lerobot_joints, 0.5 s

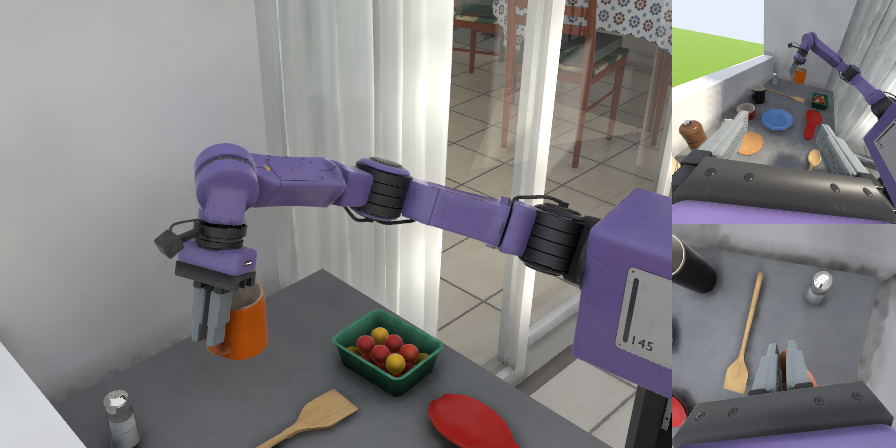R joints 119 62 86 65 60 113 -46, 596 -476 139, 37 9 -93, 24 -97 0, 13. L joints 152 54 39 79 36 -86 128, 534 222 290, 15 -95 -26, -99 -14 -6, 94. Torso joints 540. Base. Camera 1092 212 789, -64 -58 -51, -65 76 -4
{"right_j1.pos": 118.6, "right_j2.pos": 61.7, "right_j3.pos": 85.6, "right_j4.pos": 65.5, "right_j5.pos": 60.3, "right_j6.pos": 113.2, "right_j7.pos": -46.1, "right_grip.pos": 14, "left_j1.pos": 151.8, "left_j2.pos": 53.7, "left_j3.pos": 39.5, "left_j4.pos": 79.3, "left_j5.pos": 35.6, "left_j6.pos": -85.7, "left_j7.pos": 127.6, "left_grip.pos": 100, "t1.pos": 540.3, "forward.pos": 0.0, "left.pos": 0.0, "turn_left.pos": 0.0}

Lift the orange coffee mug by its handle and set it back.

{"right_j1.pos": 111.9, "right_j2.pos": 67.0, "right_j3.pos": 86.0, "right_j4.pos": 73.2, "right_j5.pos": 63.6, "right_j6.pos": 104.2, "right_j7.pos": -39.7, "right_grip.pos": 0, "left_j1.pos": 151.8, "left_j2.pos": 53.8, "left_j3.pos": 39.5, "left_j4.pos": 79.4, "left_j5.pos": 35.5, "left_j6.pos": -85.7, "left_j7.pos": 127.6, "left_grip.pos": 100, "t1.pos": 540.4, "forward.pos": 0.0, "left.pos": 0.0, "turn_left.pos": 0.0}
